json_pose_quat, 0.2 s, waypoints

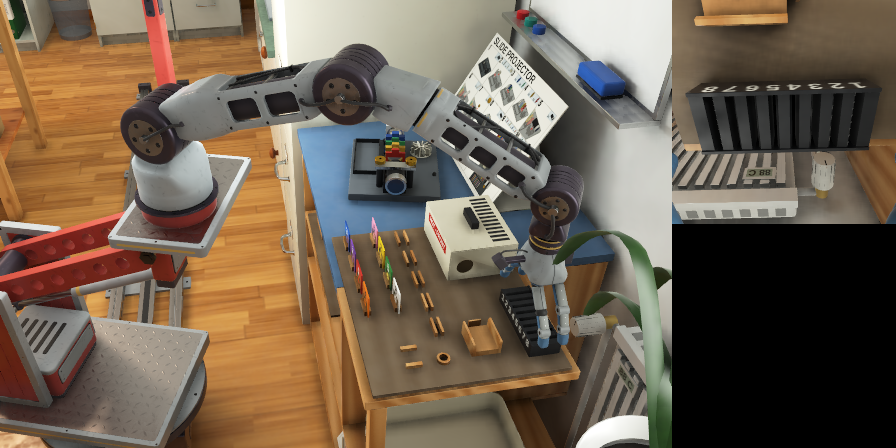R 1017 -158 58, 1 1 -100, -33 94 1, 126, tips 19 -91 135, 18 90 136, -18 90 136, -18 -89 137. Base. Camera 821 -1081 924, -14 78 -61, 99 17 -1
{"arm": {"position": [1.017, -0.158, 0.058], "rotation": [0.004, -0.168, 0.986, 0.004], "gripper": 0.126, "thumb": [0.019, -0.091, 0.135], "index": [0.018, 0.090, 0.136], "middle": [-0.018, 0.090, 0.136], "ring": [-0.018, -0.089, 0.137]}, "base": [0.000, 0.000, 0.000]}

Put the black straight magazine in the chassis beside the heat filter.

{"arm": {"position": [1.017, -0.158, 0.046], "rotation": [0.003, -0.170, 0.985, 0.002], "thumb": [0.019, -0.091, 0.136], "index": [0.018, 0.090, 0.137], "middle": [-0.018, 0.090, 0.137]}}
